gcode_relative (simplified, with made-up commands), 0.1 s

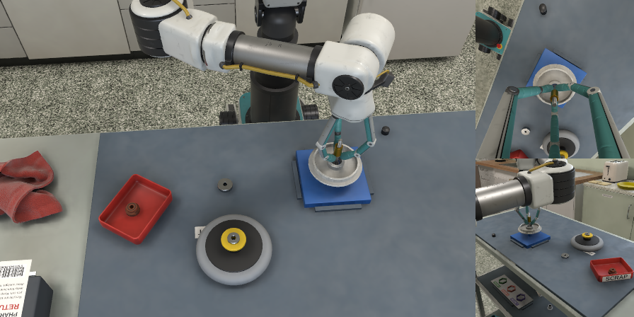R 568 39 101, 0 0 -100, 100 -2 0, 9, tips 0 -10 198, 8 3 197, -12 6 199. Camera 1156 -205 928, -58 4 -81, 9 100 -2

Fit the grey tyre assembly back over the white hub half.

G91 G1 X-1.0 Y-0.3 Z4.6 A0.0 B0.0 C0.0 S30.9
M100 (thumb) 0.0 -4.0 0.1
M100 (index) 2.7 2.4 0.0
M100 (middle) -1.6 0.2 0.0
